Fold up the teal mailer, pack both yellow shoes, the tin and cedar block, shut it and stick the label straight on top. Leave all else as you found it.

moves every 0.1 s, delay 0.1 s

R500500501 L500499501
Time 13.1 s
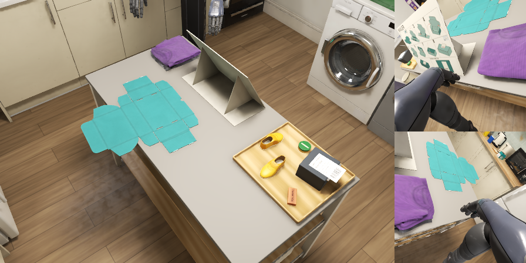C550 R428724650500600500485500401096t515488623i521606624m504606625r487607622l472604602e484715706 L519744642500600500515500599096t515512623i521394624m504394625r487393622l472396602e536747720

hold
L498497498499500501500
L496494494497501502500
R499499501 L494490490496502503500
L492486486495503504500e503499485
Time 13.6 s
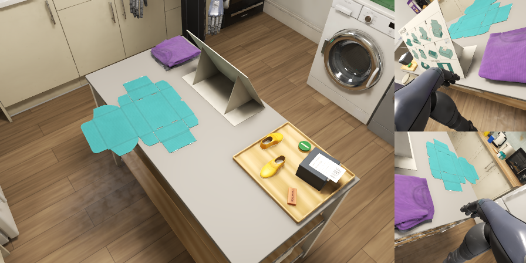C550 R428724650500600500485500401096t515488623i521606624m504606625r487607622l472604602e484715706 L518742639497600497517504598096t515512623i521394624m504394625r487393622l472396602e536747718

L491482483493504505500e506498482
L492479480492504505500e508497480
L493476479491504505500e510496477
L495474478491505504500e514494476
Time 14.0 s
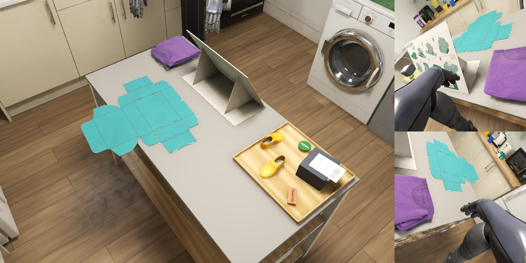C550 R428724650500600500485500401096t515488623i521606624m504606625r487607622l472604602e484715705 L514733629490598486522516596096t515512623i521394624m504394625r487393622l472396602e540745709

L497473478490505503500e519493476
L501474479491505502500e524491477
L505477481492506501500e529489479
L508480484493506500500e533487483
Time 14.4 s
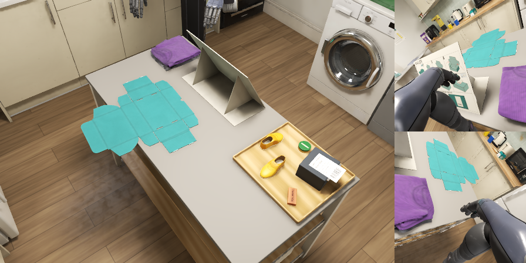C550 R428724650500600500485500401096t515488623i521606624m504606625r487607622l472604602e484715705 L514722619485596474530529591096t515512623i521394624m504394625r487393622l472396602e550741699

L512485487495504499500e537486488
L515490490497503498500e539484492
L518496492499503497500e540483497
L521502495501502497500e540482502
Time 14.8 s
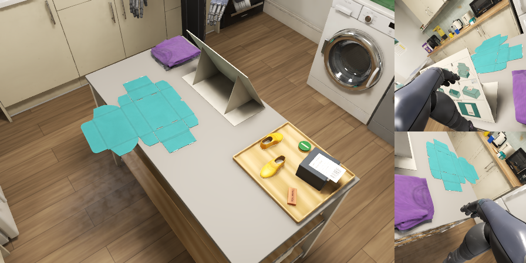C550 R428724650500600500485500401096t515488623i521606624m504606625r487607622l472604602e484715706 L521718614487595471536532588096t515512623i521394624m504394625r487393622l472396602e567734695

L524507498502501497500e538482507
L526510501504500497500e535482511
L526512504505499497500e531482512
L524513506505499498500e527484514
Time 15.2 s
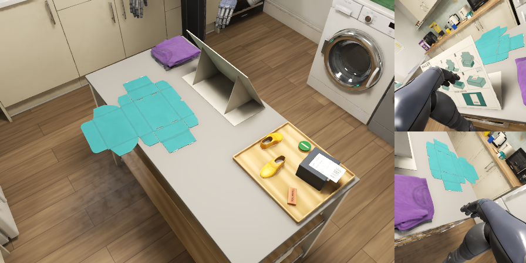C550 R428724650500600500485500401096t515488623i521606624m504606625r487607622l472604602e484715706 L533722614491597476537525589096t515512623i521394624m504394625r487393622l472396602e582727700

L521512506505498498500e523486513
L518510506505498499500e518487511
L514508505504499499500e513490509
L509505504502499499500e508494506
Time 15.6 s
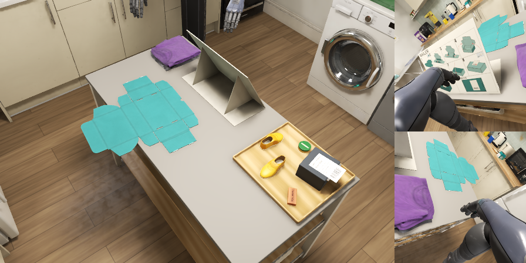C550 R428724650500600500485500401096t515488623i521606624m504606625r487607622l472604602e484715705 L541727616493598483536518592096t515512623i521394624m504394625r487393622l472396602e590721705

L504502503e504497502
Le501499500
L499499501500500500500
hold
hold
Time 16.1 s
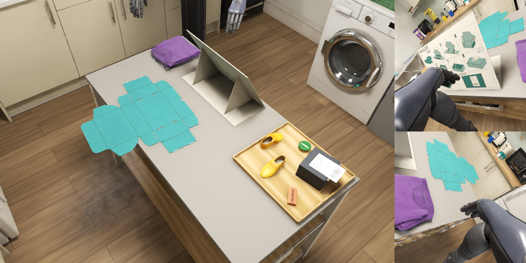C550 R428724650500600500485500401096t515488623i521606624m504606625r487607622l472604602e484715705 L542728617494598484535518592096t515512623i521394624m504394625r487393622l472396602e591721706

hold
hold
L499498502
L498498502
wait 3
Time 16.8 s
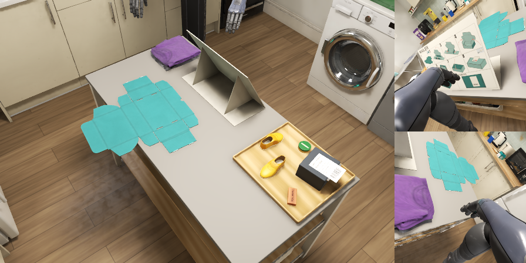C550 R428724650500600500485500401096t515488623i521606624m504606625r487607622l472604602e484715705 L542728617494598484535518592096t515512623i521394624m504394625r487393622l472396602e591721706

hold
R498498501499500500500
R496496499498500501500
R493494496497500501500e494502495
R490491494496501502500e491503492
R488488493495501502500e489504490
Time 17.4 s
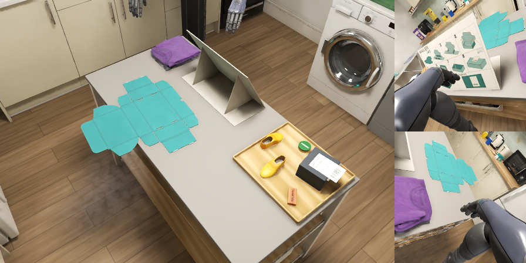C550 R426722648499600497484497401096t515488623i521606624m504606625r487607622l472604602e481716703 L542728617494598484535518592096t515512623i521394624m504394625r487393622l472396602e591721706

R486485492495501503500e486504488
R483483491494500504500e484504487
R481481490493500505500e481505486
R479480490492501506500e478506486
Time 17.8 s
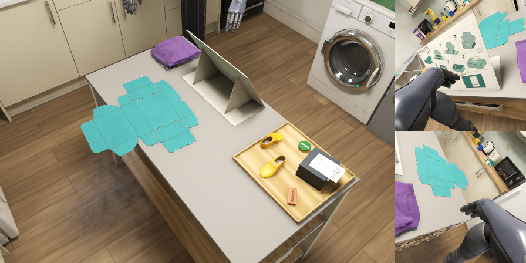C550 R419715644493599489484488402096t515488623i521606624m504606625r487607622l472604602e474718697 L542728617494598484535518592096t515512623i521394624m504394625r487393622l472396602e591721706

R478478491492501506500e475507486
R477477492493500507500e472506486
R475477493493499509500e469507487
R474477494493499510500e466508488
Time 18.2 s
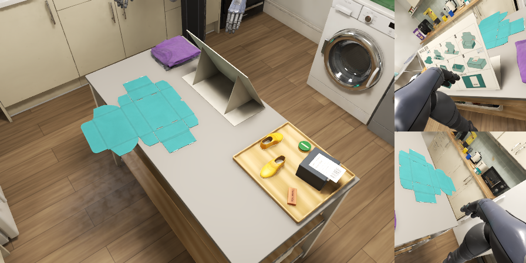C550 R409705639483596478485476404096t515488623i521606624m504606625r487607622l472604602e463720691 L542728617494598484535518592096t515512623i521394624m504394625r487393622l472396602e591721706

R475477495494499510500e464508490
R476478496495499510500e462507493
R476480497496499511500e460508496
R477482497496498511500e458508498
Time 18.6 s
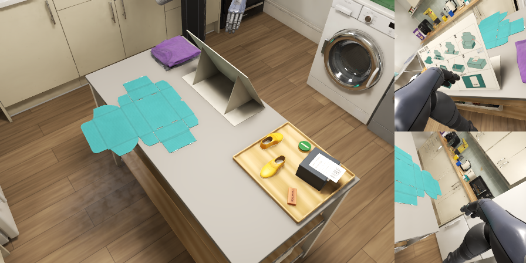C550 R398695636469590470492466406096t515488623i521606624m504606625r487607622l472604602e446723687 L542728617494598484535518592096t515512623i521394624m504394625r487393622l472396602e591721706

R480482496496498510500e457507501
R483481495496497510500e457505504
R487481494495496509500e457504507
R492482493495495508500e457503509 L500500502
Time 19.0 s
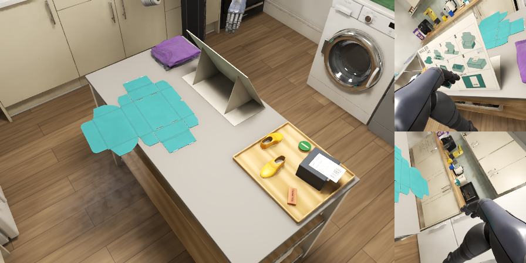C550 R390687633456582464501461408096t515488623i521606624m504606625r487607622l472604602e427726688 L542728617494598484535518592096t515512623i521394624m504394625r487393622l472396602e591721706

R497484491495495507500e457502512
R501487490495494505500e458501515
R504492490496493503500e460500518
R505499491498492501500e461499520
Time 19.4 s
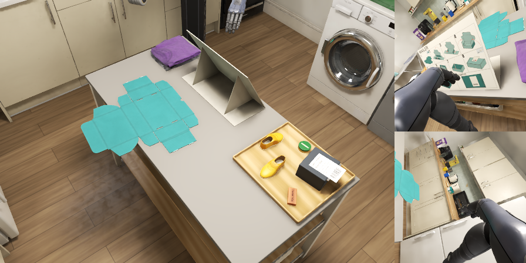C550 R389681628452575455512455412096t515488623i521606624m504606625r487607622l472604602e409726694 L542728617494598484535518592096t515512623i521394624m504394625r487393622l472396602e591721707

R506507493500492499500e463499523
R506514495501493498500e465498526
R505519497503494496500e468497528
R503524500505495494500e471496529
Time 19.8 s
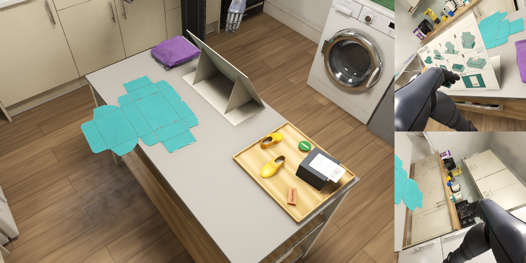C550 R392685624458576451521456413096t515488623i521606624m504606625r487607622l472604602e393725705 L542728617494598484535518592096t515512623i521394624m504394625r487393622l472396602e591721707

R502528503506496493500e474496530
R502532505507497492500e477496530
R501533508508498490500e480495530
R499534510508499489500e484495529
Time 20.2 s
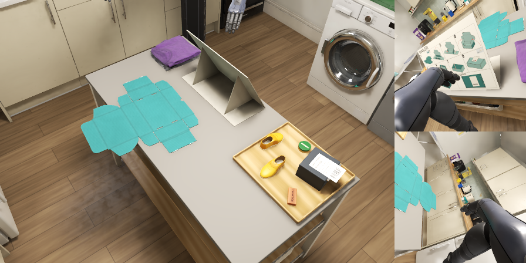C550 R393698626469585457521463410096t515488623i521606624m504606625r487607622l472604602e383723718 L542728617494598484535518592096t515512623i521394624m504394625r487393622l472396602e591721707

R499534512508500489500e487496528
R499532514509500489500e488495526
R499530514508501490500e490495524
R499527514507502490500e493496522
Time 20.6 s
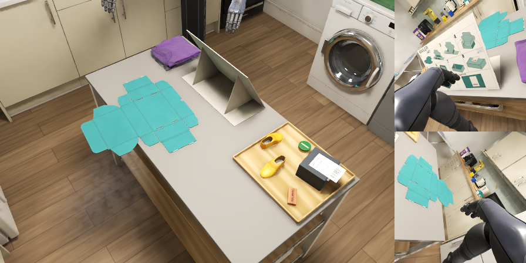C550 R393713631484594469516472405096t515488623i521606624m504606625r487607622l472604602e377721730 L542728617494598484535518592096t515512623i521394624m504394625r487393622l472396602e591721707

R500524514507503490500e494496520
R500521513506503491500e495496517
R500518511505502493500e497497514
R500513509504502495500e498498511
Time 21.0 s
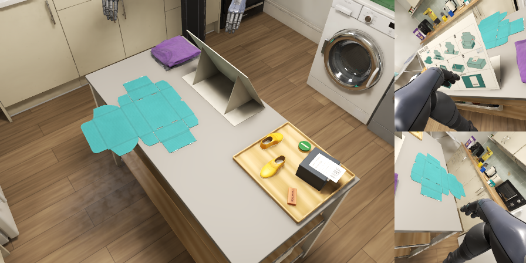C550 R394724637496598479508479403096t515488623i521606624m504606625r487607622l472604602e376720738 L542728617494598484535518592096t515512623i521394624m504394625r487393622l472396602e591721707

R500509508503501496500e498498508
R500506506502501497500e499499505
Re499500502
hold
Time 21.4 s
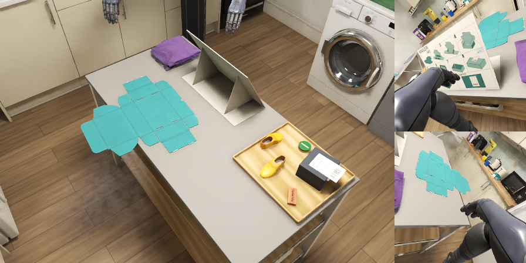C550 R394728640501599483506483402096t515488623i521606624m504606625r487607622l472604602e375719740 L542728617494598484535518592096t515512623i521394624m504394625r487393622l472396602e591721707

hold
hold
R500500501
hold
R500500502
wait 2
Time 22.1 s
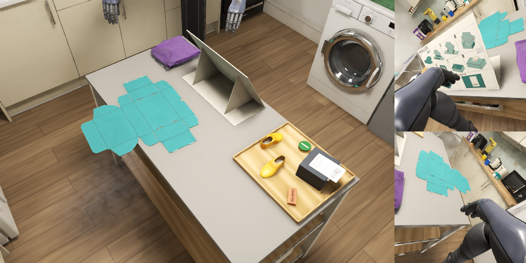C550 R394728640501599483505483402096t515488623i521606624m504606625r487607622l472604602e375720741 L542728617494598484535518592096t515512623i521394624m504394625r487393622l472396602e591721706

hold
R501499501 Lt500492501i500508501m500508500r500508500l500506503
R501498501 Lt500489501i500512501m500512500r500512500l500509505
Lt500489501i500513501m500512500r500512500
Lt500488500i500511500m500512500r500512500l501506503
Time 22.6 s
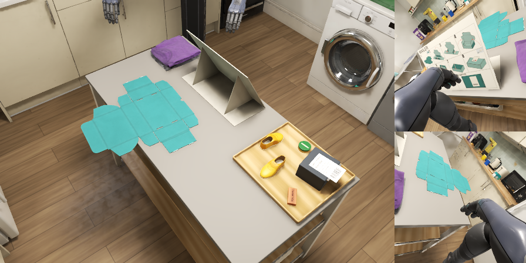C550 R394728640501599483506483402096t515488623i521606624m504606625r487607622l472604602e375720740 L542728617494598484535518592082t515502624i521406625m504405625r488404622l472403606e591721706

Lt500488500i500512500m500512500r500512500l501509503
Lt500488500i500511500m500512500r500512500l501510502
Lt500488500i500511500m500512500r500512500l500511501
Lt500489500i500512500m500512500r500512500l500512500
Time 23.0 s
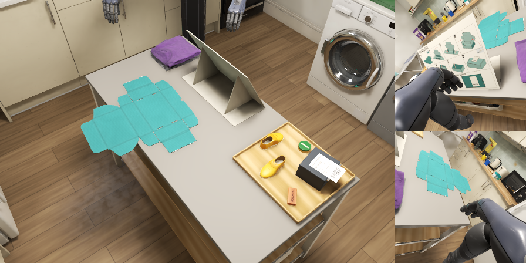C550 R394728640501599483506483402096t515488623i521606624m504606625r487607622l472604602e375719740 L542728617494598484535518592054t515488624i521420626m504419625r488419622l473415609e591721706

L501500501t500490500i500512500m500512500r500512500l500512500
Lt500491500i500513500m500512500r500512500l500512500
L501500501t500491500m500512500r500512500l500512500
Lt500490500i500506500m500505500r500505500l500507500
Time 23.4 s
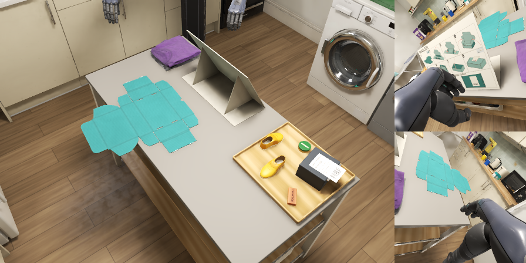C550 R394728640501599483506483402096t515488623i521606624m504606625r487607622l472604602e375720740 L542728617494598484535518592027t515476625i521435626m504434626r488434622l473430609e591721707

Lt500496500m500501500r500504500l500506500
Lt501493498i500507498m500503499
Lt500497500i500502500m500503500
Lt500494498i500504499m500502499 B500498503
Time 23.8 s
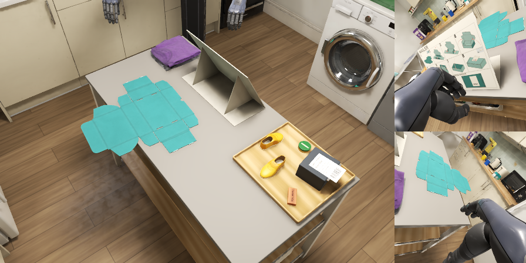C550 R394728640501599483506483402096t515488623i521606624m504606625r487607622l472604602e375720740 L542728617494598484535518592014t516468624i521441625m504438625r488438622l472436609e591721707

Lt501488496i500506498m500503498 B500494511
Lt500499500i500500499m500501500 B501487522
Lt500497500i500501500m500502500 B501480534
Lt500495499i500502500m500502500 B502474545
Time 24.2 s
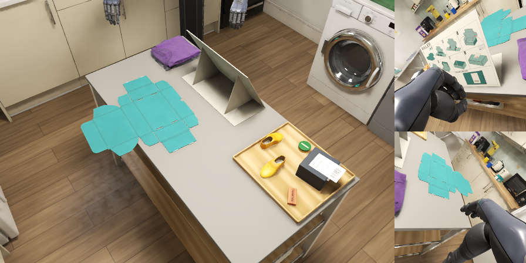C550 R397728635502599483512483402096t515488623i521606624m504606625r487607622l472604602e371720734 L546728621495598483529518594008t516463623i521442624m504440625r488438622l472436609e589721714

Lt499505501i500496501m500499500 B503469554
Lt499506502m500498501 B503464562
B503461569
B504458573
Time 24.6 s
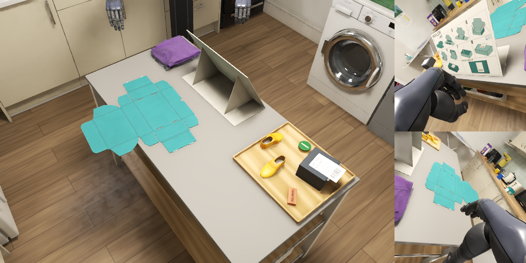C550 R404728620505599484529483406096t515488623i521606624m504606625r487607622l472604602e361720713 L553728635498598483511518598013t515467624i521439625m504439625r488438622l472436609e579721733

B505457576
B505456577
B505456576
B504458573
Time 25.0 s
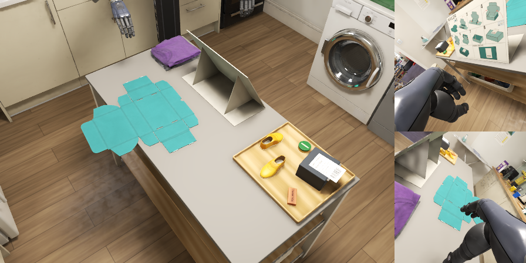C550 R417728604509599485550483415096t515488623i521606624m504606625r487607622l472604602e354719685 L559728653502598483489518598014t515467624i521438625m504439625r488438622l472436609e561721755

B504461569
B503465563
B503469554
B502474545
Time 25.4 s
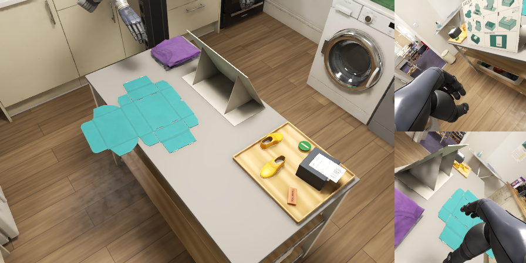C550 R431728594511599487566483427096t515488623i521606624m504606625r487607622l472604602e354719661 L561728669506598483470518594014t515467624i521438625m504439625r488438622l472436609e544721769

B501480534
B500487523
B500494511
B500497503
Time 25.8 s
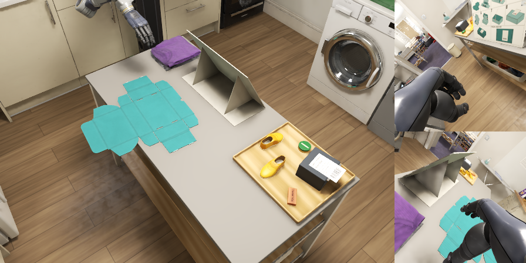C550 R436728590512599488571483432096t515488623i521606624m504606625r487607622l472604602e354719651 L560728675507598484463518591014t515467624i521438625m504439625r488438622l472436609e536721774

B501493499
B501485499
B501478500
B500471500
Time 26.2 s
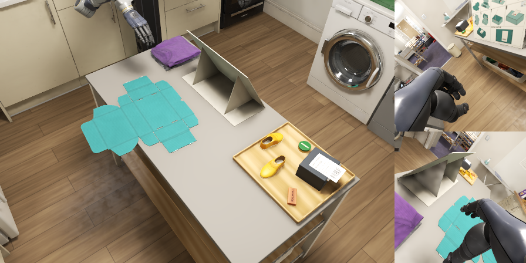C550 R433728588512599488571483432096t515488623i521606624m504606625r487607622l472604602e350720648 L557728672506598484463518591014t515467624i521438625m504439625r488438622l472436609e531721770

B501464500
B501458500
B501453500
B501449500
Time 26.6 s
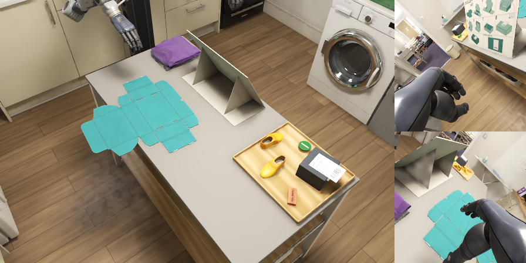C550 R418728577512599488571483432096t515488623i521606624m504606625r487607622l472604602e335720638 L542728661507598484463518591014t515467624i521438625m504439625r488438622l472436609e517721760

B502444501
B502440501
B501436500
B501433500
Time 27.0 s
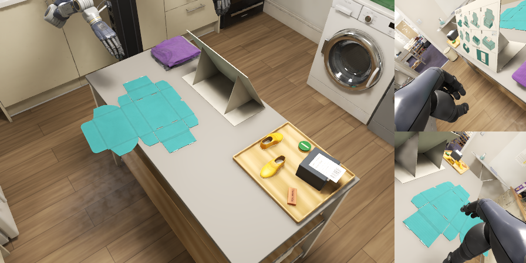C550 R397728562512599488571483432096t515488623i521606624m504606625r487607622l472604602e314719623 L521728646507598484463518591014t515467624i521438625m504439625r488438622l472436609e496721745

B502431500
B502431500
B502430500
B502430500
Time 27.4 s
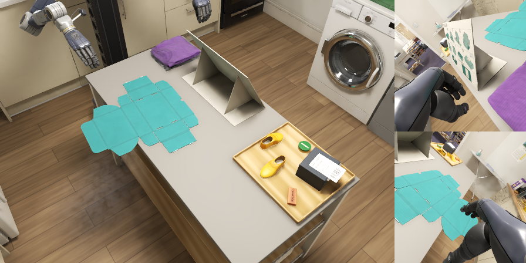C550 R372728544512599488571483432096t515488623i521606624m504606625r487607622l472604602e290719605 L496728629507598484463518591014t515467624i521438625m504439625r488438622l472436609e471721728

B502431500
B502433500
B502435500
B501438500
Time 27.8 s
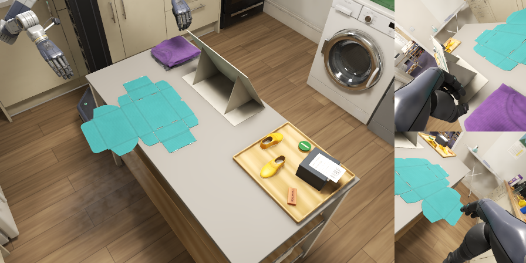C550 R348728527512599488571483432096t515488623i521606624m504606625r487607622l472604602e266720588 L472728611507598484463518591014t515467624i521438625m504439625r488438622l472436609e447721710

B501442500
B501447500
B502451500
B501456500
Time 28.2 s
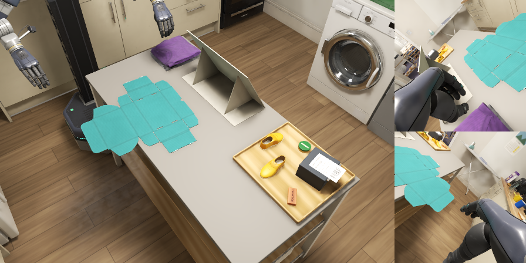C550 R330728515512599488571483432096t515488623i521606624m504606625r487607622l472604602e250720577 L454728599507598484463518591014t515467624i521438625m504439625r488438622l472436609e432721700

B501463501
B501469500
B501475500
B500482500
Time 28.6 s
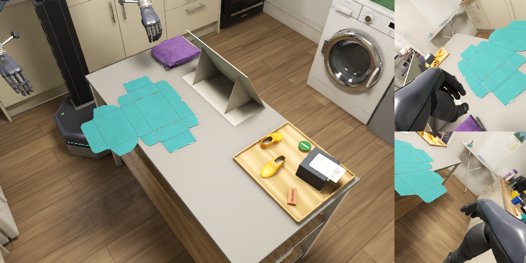C550 R317728505512599488571483432096t515488623i521606624m504606625r487607622l472604602e235720566 L441728589507598484463518591014t515467624i521438625m504439625r488438622l472436609e416721688

B500490500
B500496500
B500497504
B500495510
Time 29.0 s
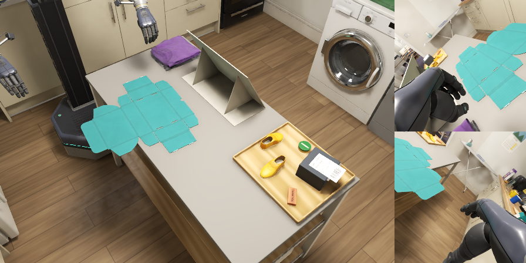C550 R315728503512599488571483432096t515488623i521606624m504606625r487607622l472604602e232719564 L439728588507598484462518591014t515467624i521438625m504439625r488438622l472436609e413721687

B501491517
B501487524
B501483530
B501480536
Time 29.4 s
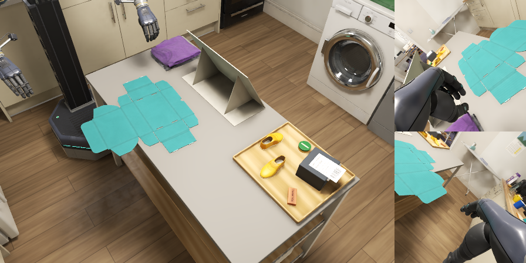C550 R321728501513599489576483437096t515488623i521606624m504606625r487607622l472604602e234720555 L439728594508598484456518588014t515467624i521438625m504439625r488438622l472436609e406721691

B501477542
B501474548
B502470554
B502467559
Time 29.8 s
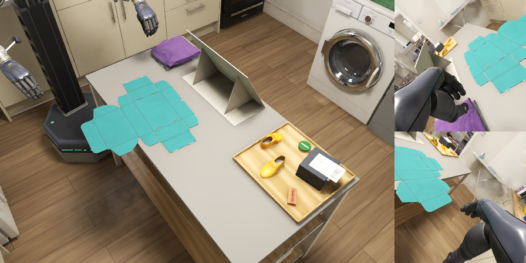C550 R333728498514599491584483449096t515488623i521606624m504606625r487607622l472604602e240720539 L436728607510598485444518581014t515467624i521438625m504439625r488438622l472436609e390721697

B502465563
B503463567
B504461572
B504459575
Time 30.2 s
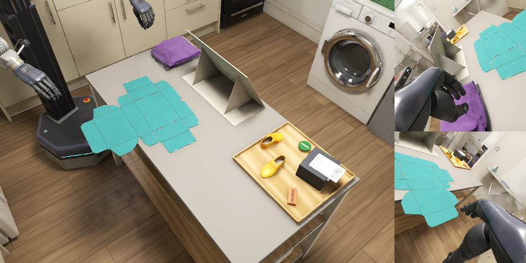C550 R351728495516599494593483467096t515488623i521606624m504606625r487607622l472604602e251719517 L430728623513598488429518568014t515467624i521438625m504439625r488438622l472436609e367721703

B503458578
B503456580
B504455582
B505454583
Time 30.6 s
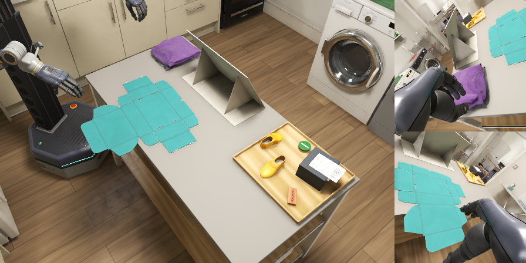C550 R373728498517599498598483490096t515488623i521606624m504606625r487607622l472604602e271719494 L418728641515598491415518549014t515467624i521438625m504439625r488438622l472436609e338721702

B505454584
B504454584
B504454584
B504455583
